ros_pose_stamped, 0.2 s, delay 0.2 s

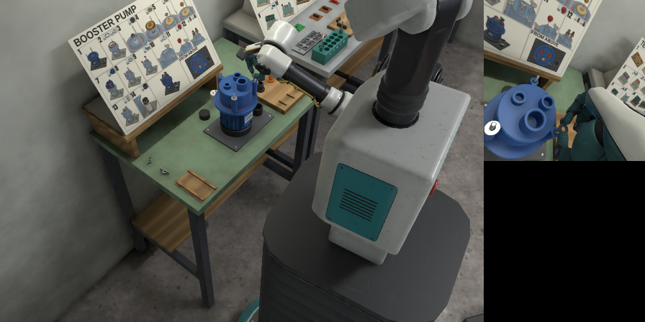R 454 -397 981, 0 0 -100, 85 -53 0, 4, tips 17 32 107, 18 60 108, 7 43 70, -10 41 62, -22 40 56. Base. Camera -74 542 1898, 33 -54 -77, -86 -52 0
pose: {position: {x: 0.4536, y: -0.3971, z: 0.9807}, orientation: {x: -0.876, y: -0.483, z: -0.002, w: 0.002}}
gripper: {position: 0.0043}
thumb: {thumb_x: 0.0171, thumb_y: 0.0323, thumb_z: 0.1066}
index: {index_x: 0.0181, index_y: 0.0597, index_z: 0.1077}
middle: {middle_x: 0.0066, middle_y: 0.0435, middle_z: 0.0701}
ring: {ring_x: -0.0095, ring_y: 0.0412, ring_z: 0.0623}
little: {little_x: -0.0215, little_y: 0.0403, little_z: 0.0558}
base: {forward: 0.0000, left: 0.0000, turn_left: 0.000}

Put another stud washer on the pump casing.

pose: {position: {x: 0.4544, y: -0.3969, z: 0.9698}, orientation: {x: -0.876, y: -0.483, z: -0.002, w: 0.002}}
gripper: {position: 0.0017}
thumb: {thumb_x: 0.0168, thumb_y: 0.0340, thumb_z: 0.1055}
index: {index_x: 0.0182, index_y: 0.0581, index_z: 0.1070}
middle: {middle_x: 0.0066, middle_y: 0.0435, middle_z: 0.0703}
ring: {ring_x: -0.0096, ring_y: 0.0412, ring_z: 0.0625}
little: {little_x: -0.0212, little_y: 0.0403, little_z: 0.0552}
base: {forward: -0.0001, left: -0.0002, turn_left: 0.000}
